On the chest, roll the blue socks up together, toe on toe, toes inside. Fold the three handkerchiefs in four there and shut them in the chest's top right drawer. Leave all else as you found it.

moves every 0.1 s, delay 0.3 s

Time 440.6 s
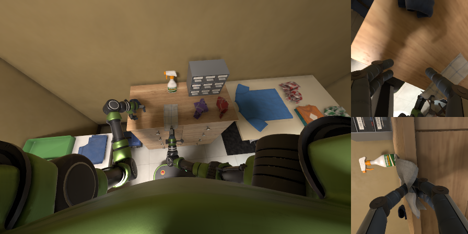C563 R493712334496524597501597476000t500495647i512507648m488514646e551654251 L435689353517598513579479558060t500539646i512462646m488462646e439653255

hold
R501492499495500500500
R501485498490501500500
R501478499485500500500
R501475501482500499500
R500472506481500499500
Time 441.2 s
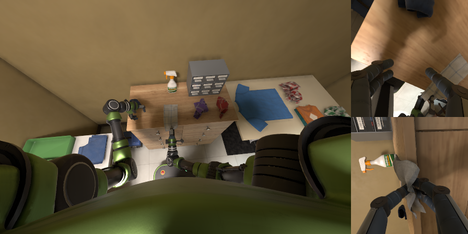C563 R493711334496525597501597475000t500498645i512508648m488510645e551654250 L435689353517598513579479558060t500539646i512462646m488462646e439653255

R500471511480500499500
R499470517479500499500
R499471522478499499500
R498472525478499499500
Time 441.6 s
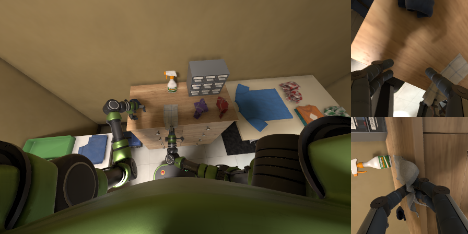C563 R493705335497542590502591458000t500498645i512508648m488510645e562653245 L435689353517598513579479558060t500539646i512462646m488462646e439653255

R498475526477499500500
R498477526477500500500
R498479526477500500500
R498481526477500499500
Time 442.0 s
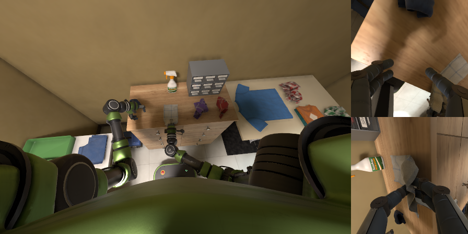C563 R493697341498563578503578437000t500498645i512508648m488510645e565653242 L435689353517598513579479558060t500539646i512462646m488462646e439653255

R498483526477500499500
R499485526478500499500
R499486525478500499500
R499488525479500499500
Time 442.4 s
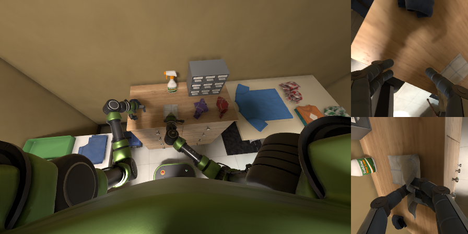C563 R492691349498580559502559420000t500498645i512508648m488510645e559654245 L435689353517598513579479558060t500539646i512462646m488462646e439653255

R498490525479500499500
R499492524481500499500
R499494522483500499500
R500496515488500500500
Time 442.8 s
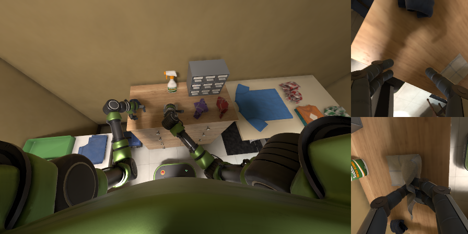C563 R492687357499592538502538408000t500498645i512508648m488510645e549654254 L435689353517598513579479558060t500539646i512462646m488462646e439653255

R500497508493500500500
hold
hold
hold
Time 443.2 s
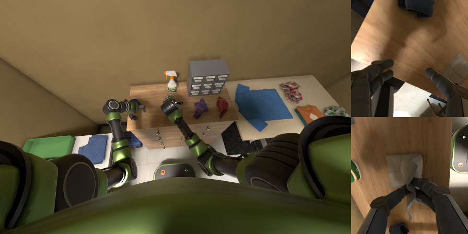C563 R492685363500598520503520402000t500498645i512508648m488510645e542651266 L435689353517598513578479558060t500539646i512462646m488462646e439653255

hold
hold
R500503505495500500500
R500507509489500500500
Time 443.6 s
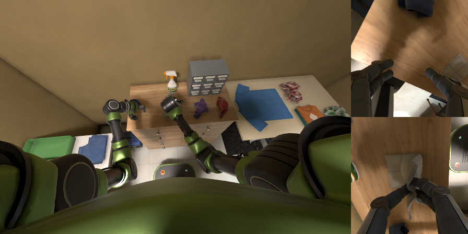C563 R491685364500598517503517402000t500498645i512508648m488510645e541651268 L435689353517598513579479558060t500539646i512462646m488462646e439653255

R500510514483500500500
R500513517480500499500
R500515519479500499500
R499517519478500499500
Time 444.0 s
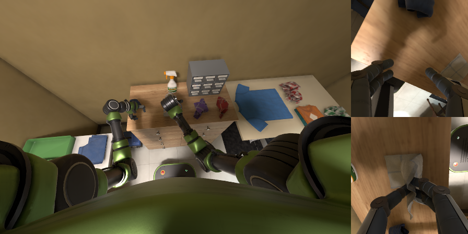C563 R491686365500599513503513401000t500498645i512508648m488510645e539650270 L435689353517598513579479558060t500539646i512462646m488462646e439653255

R499519518478500500500
R500521518478500500500
R500522517479500500500
R500523517480500500500
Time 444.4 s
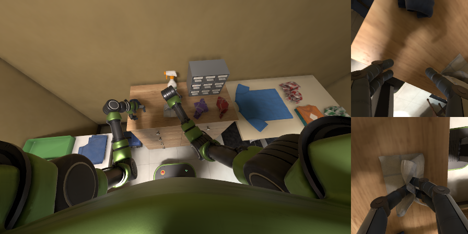C563 R491691370501600491503491400000t500498645i512508648m488510645e534645283 L435689353517598513579479558060t500539646i512462646m488462646e439653255

R500523515481500500500
R501521513483500500500
R501514507
R501507502494500500500
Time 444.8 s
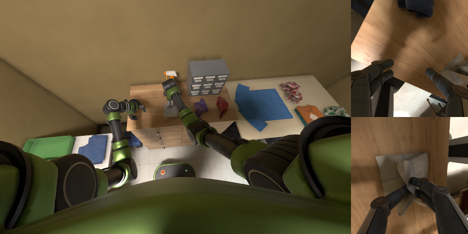C563 R491698376501595467503467406000t500498645i512508648m488510645e529635299 L435689353517598513579479558060t500539646i512462646m488462646e439653255

hold
hold
hold
hold
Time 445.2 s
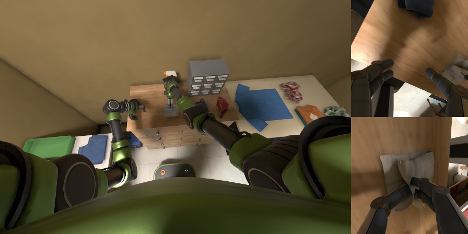C563 R491703379501588453503453412000t500498645i512508648m488510645e525622312 L435689352517598513579479558060t500539646i512462646m488462646e439653254

R501499500506500500500i500480490
R500497501512500500500t500512492i500487493m500494497
R500498502518500500500t500494498i500501497m500503500
R500498504521500501500t500482500i500511499m500510502
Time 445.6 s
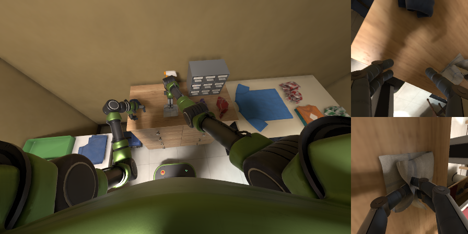C563 R490703379501588453503453412000t500498645i512508648m488510645e525621314 L435689353517598513578479558060t500539646i512462646m488462646e439653255

R500501506522500501500t500480501i500514500m500512503
R500503508522500501500m500509502
R500503510522500501500t500494500i500505500
R500502511522500501500t500499500m500501500
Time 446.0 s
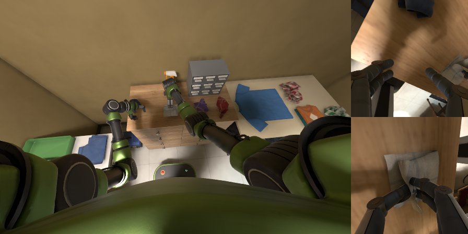C563 R490703380501593464503464407000t500495644i512508646m488510644e527631304 L435689353517598513579479558060t500539646i512462646m488462646e439653254

R499501510521500501500
R499500510520500501500t500501500i500499500m500498500
R499500510518500501500t500507498i500494498m500494498
R500499510516500500500t500512496i500490497m500490497
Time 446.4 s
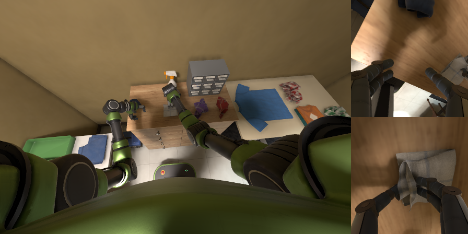C563 R490704384500600491503491400026t500478645i512521646m488521647e530638295 L435689353517598513578479558060t500539646i512462646m488462646e439653255

R499500510511500500500t500499501i500501501m500502501
R499499510507500500500i500505502m500505501
R499498510504500500500
R500495510
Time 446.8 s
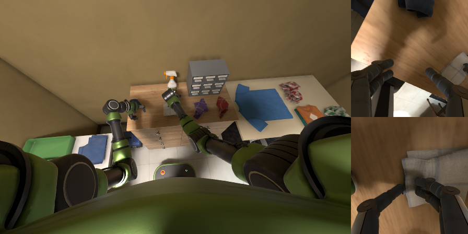C563 R490705388500599511503511401015t500484643i512516645m488516645e532642289 L435689353517598513579479558060t500539646i512462646m488462646e439653255

R500490508
R500482506
R500474504
R501470501
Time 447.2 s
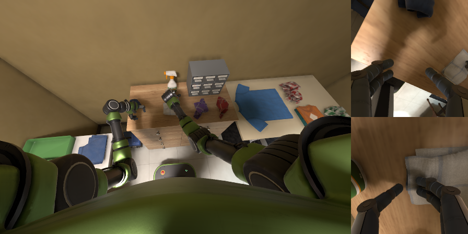C563 R489704392500599517503517401024t500479646i512520647m488520646e531642289 L435689353517598513579479558060t500539646i512462646m488462646e439653255

R501476500
hold
hold
hold
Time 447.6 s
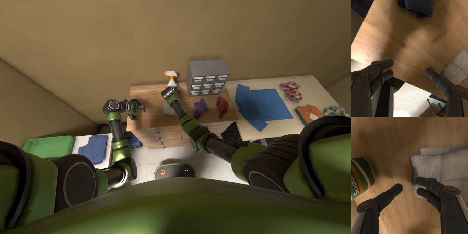C563 R489698394500598517503517402025t500479646i512520647m488521646e531641290 L435689353517598513579479558060t500539646i512462646m488462646e439653255

hold
R509495495500502500500t500496500i500504500m500504500 L506499502500502501500
R518490491500503500500t500487500i500513500m500512500 L511499505499504502500
R526487487500504500500t500483500i500517500m500517501 L517500508498506503500
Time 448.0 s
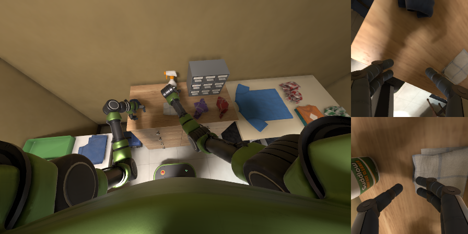C563 R489695394500598517503517402025t500479646i512520647m488521646e531641290 L435689353517598513578479558060t500539646i512462646m488462646e439653255

R530486485500504501500 L520500510498508503500
R532486485500505500500m500508500 L523501511498508504500
R533486484500505500500 L524501512498509504500
R534487484500506500500 L526502512498509504500
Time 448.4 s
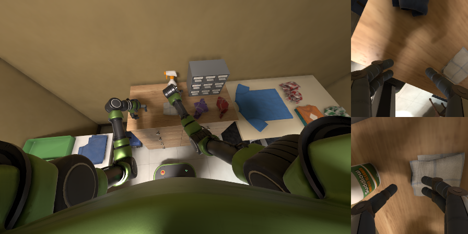C563 R494692391500598517500517402051t500465646i512533647m488533647e533643288 L438689355516598511581481555060t500539646i512462646m488462646e439652256

R535488484500506500500 L528502513498509504500
R536489484500506500500 L530502514498509504500
R538490484500506500500 L532502514498510504500
R540492484499507500500 L535503516498509504500
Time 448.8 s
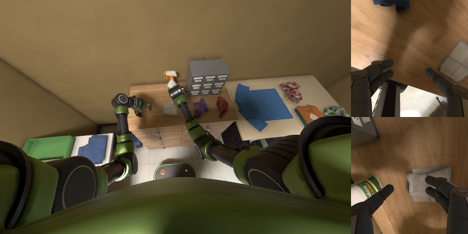C563 R504688387501598517494518402060t500461646i512538647m488538647e538646282 L445690358512599507587486547060t500539646i512462646m488462646e439651262

R542494483499508500500 L538504517499509504500
R543495484498509500500 L541504518499508503500
R543495484499509500500 L543505518499508503500
R543495484498509500500 L544506518499508503500
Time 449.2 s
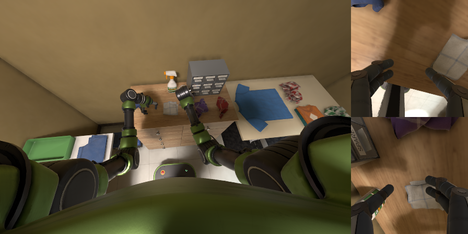C563 R516685382502598517487517402060t500461646i512538647m488538647e543649276 L455691363508600504592491538060t500539646i512462646m488462646e441650268

R541495485499509500500 L543507517499508504500
R538496486499508500500 L541507517500508504500
R534497488499508500500 L539508515499508503500
R528498490498508500500 L535510513500507503500
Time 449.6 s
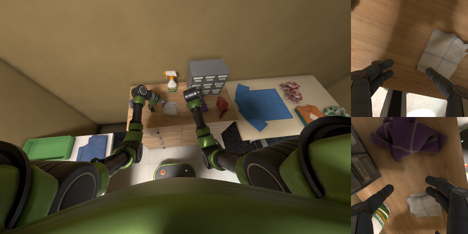C563 R529684377503599515478516404060t500461646i512538647m488538647e547651271 L468693369505600501595495530060t500539646i512462646m488462646e444647276

R524498493498508500500 L531512511500507502500
R518499495498508500500 L526517508500506502500
R515499495498507500500 L522521507500506501500
R511499496498507500500 L519526505500506500500
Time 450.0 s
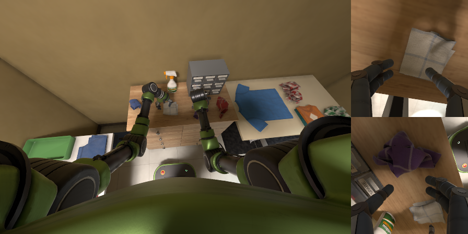C563 R540683373504599514469514406060t500461646i512538647m488538647e549652267 L480696374501600500598499522060t500539646i512462646m488462646e449643284

R509499497498506500500 L516527504500505500500
R506499498498505500500 L511520502
L506511500
L502503499501501499500
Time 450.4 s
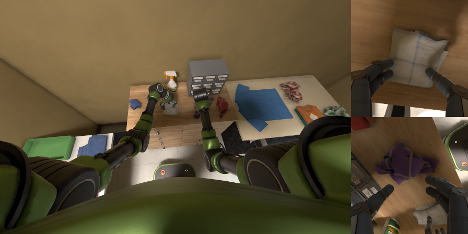C563 R545683372504599511462512408060t500461646i512538647m488538647e550652267 L487703377499600500599501515060t500539646i512462646m488462646e453640289

hold
hold
hold
hold
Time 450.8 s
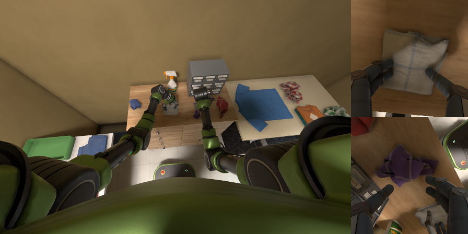C563 R546683372505599509459511410060t500461646i512538647m488538647e550652268 L489707377500600500599500513060t500539646i512462646m488462646e454639291

hold
hold
R499500499 L499499500
hold
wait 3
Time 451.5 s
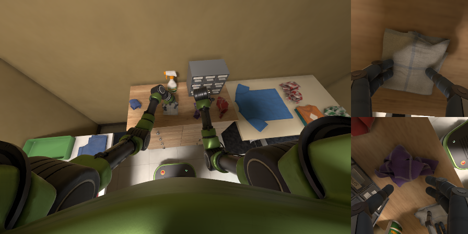C563 R546683372505599509459511410060t500461646i512538647m488538647e550652268 L489707377500600500599500513060t500539646i512462646m488462646e454639290

L500500499
L500501498
L500502498
L500502499
L500502499
L500502499
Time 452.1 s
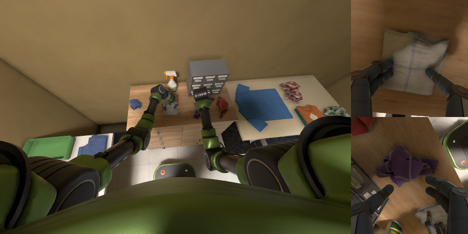C563 R546683372505599509459511410060t500461646i512538647m488538647e550652268 L489707377500600500599500513060t500539646i512462646m488462646e454639291

hold
L499502499
hold
R499499500
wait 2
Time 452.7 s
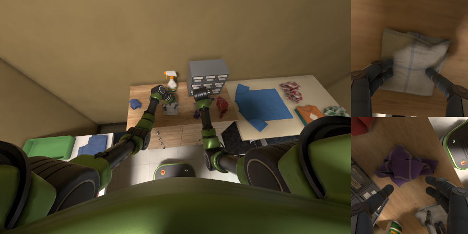C563 R546683372505599509459511410060t500461646i512538647m488538647e550652268 L489708378500600500599500513060t500539646i512462646m488462646e454639291

L494502491i500499501
L489502484500499500500m500500501
R500499499 L483502476
L480502473
L477502472499499499500
L475502473499498499500i500498500m500498500
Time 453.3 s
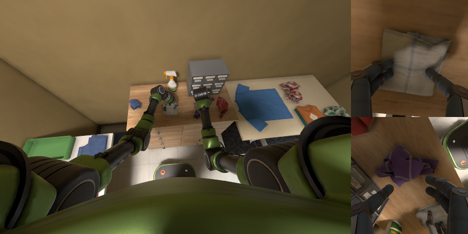C563 R545683372505599509459510410060t500461646i512538647m488538647e550652268 L488708376500600501599500513059t500539646i512463647m488463646e453640289

L473502475
L472502477499498499500
L470502479i500497500m500497501
L469502481
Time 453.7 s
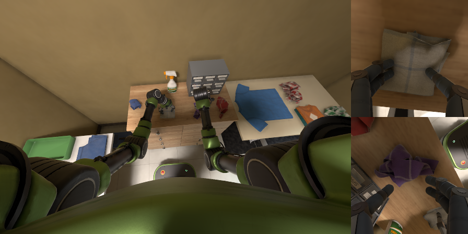C563 R545683372505599509459511410060t500461646i512538647m488538647e550652269 L483708370499600500599500514059t500539646i512463647m488463647e450645281

L467502482500499500500
L465502484
L464502485m500497501
L463502486
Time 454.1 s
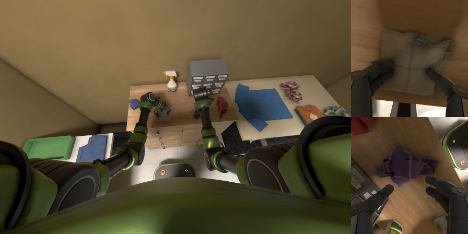C563 R546683372505599509459511410060t500461646i512538647m488538647e550652269 L473708362500600500599500516059t500539646i512462646m488463647e447648274

L463502487m500496501
L462502488m500496500
L462502489
L462502491500499500500m500495500
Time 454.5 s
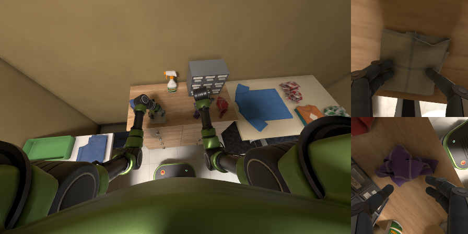C563 R546683372505599509459511410060t500461646i512538647m488538647e550652269 L462708358500600500599500517060t500539646i512462646m488463647e444650269

L463502493i500499501
L464502495
L465502496
L467502497
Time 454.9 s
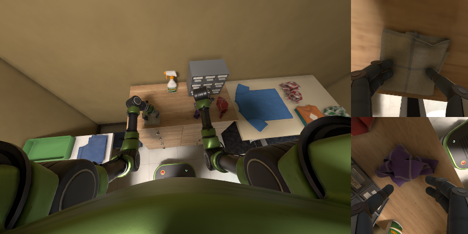C563 R546683372505599509459511410060t500461646i512538647m488538647e550652269 L451708355500600500599500517060t500539646i512461646m488462646e441650266

L476502498
hold
Lm500498501
hold
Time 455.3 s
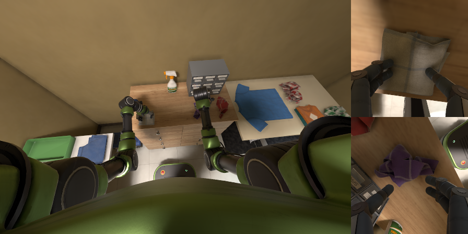C563 R546683372505599509459511410060t500461646i512538647m488538647e550652269 L440708355499600500598501518060t500539646i512462647m488461646e439650266

Li500498500
hold
R500501499t500501500i500499500m500499500 L499501499t500496500i500503500m500503500
R503507499499503501500 L499497499t500488500i500512500m500512500
R506514499498506502500 L499491499t500488500
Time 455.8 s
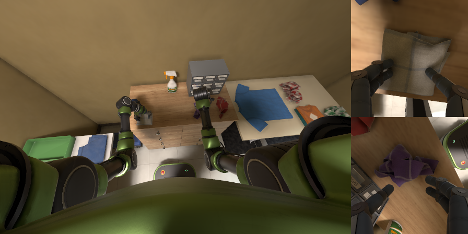C563 R545683372505599509459511410060t500461646i512538647m488538647e550652269 L437708354499600500598501518060t500539646i512462647m488462647e438650267

R509520499497509502500 L500485499t500489500i500512500m500512500
R510524499497510502500 L500481499500500499500t500495499i500504499m500504499
R509525498496511502500 L501479499t500486496i500510497m500510497
R507525498496511502500 L501478499500499499500t500499500i500502500m500503500
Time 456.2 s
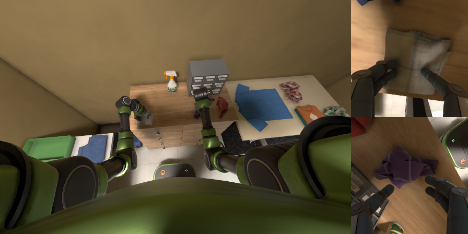C563 R546685372504600508456509410058t500462646i512537647m488538647e550652269 L437707354499600500598501518043t500530646i512470647m488469647e438650267

R505524498497509502500 L503478500500498498500t500495499i500504500m500504500
R504523499498507501500 L506478502501497497500t500505502i500498502m500499502
R503522499499506501500 L512478504501496496500i500499501m500499501
R503521499499505501500 L517479506501496496500
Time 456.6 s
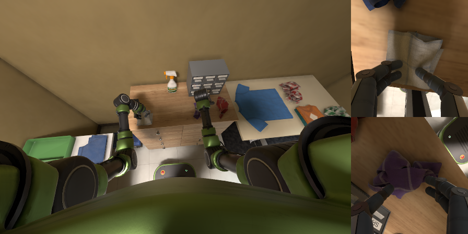C563 R549693372502600503445504416058t500462646i512537647m488538647e550651270 L437700354500600500598500518025t500520644i512479646m488478646e438650267

R502519498499504501500 L521479507501496496500i500499500
R502517498499504501500 L524481508501496496500
R501514498499503501500 L526482508501496497500
R501512499499503501500 L525484508501497497500
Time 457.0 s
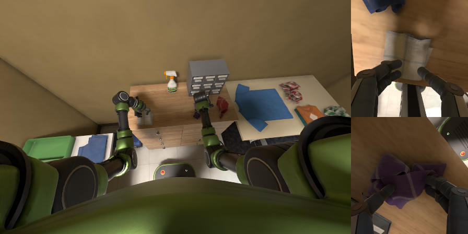C563 R550700372501600502440502420058t500462646i512537647m488538647e551651271 L440694355504600501598496522029t500524646i512478647m488478647e438650267

L518489506
R500504499
L504497501
hold
